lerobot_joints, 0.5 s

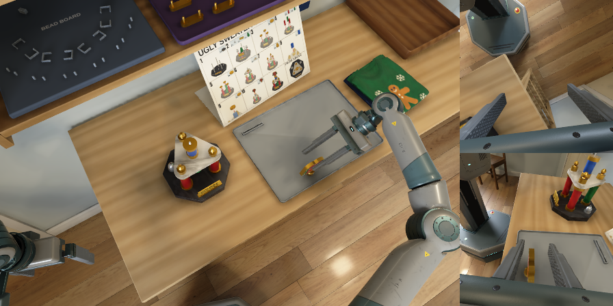R joints 100 61 -94 66 -36 101 -90, 598 -405 116, -18 76 -63, 97 23 0, 50. L joints 151 54 -116 119 -48 97 -120, 405 296 241, 0 0 -100, 0 100 0, 128. Torso joints 487. Base. Camera 238 -85 1054, 42 -7 -91, -19 -98 -1
{"right_j1.pos": 100.2, "right_j2.pos": 60.6, "right_j3.pos": -94.0, "right_j4.pos": 65.8, "right_j5.pos": -35.9, "right_j6.pos": 100.5, "right_j7.pos": -90.3, "right_grip.pos": 39, "left_j1.pos": 151.4, "left_j2.pos": 54.4, "left_j3.pos": -115.6, "left_j4.pos": 119.4, "left_j5.pos": -48.4, "left_j6.pos": 97.4, "left_j7.pos": -120.2, "left_grip.pos": 100, "t1.pos": 486.7, "forward.pos": 0.0, "left.pos": 0.0, "turn_left.pos": 0.0}

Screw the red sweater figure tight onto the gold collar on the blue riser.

{"right_j1.pos": 98.7, "right_j2.pos": 57.5, "right_j3.pos": -93.7, "right_j4.pos": 59.2, "right_j5.pos": -35.3, "right_j6.pos": 107.9, "right_j7.pos": -96.6, "right_grip.pos": 39, "left_j1.pos": 151.5, "left_j2.pos": 54.4, "left_j3.pos": -115.6, "left_j4.pos": 119.4, "left_j5.pos": -48.3, "left_j6.pos": 97.5, "left_j7.pos": -120.2, "left_grip.pos": 100, "t1.pos": 486.7, "forward.pos": 0.0, "left.pos": -0.1, "turn_left.pos": 0.0}
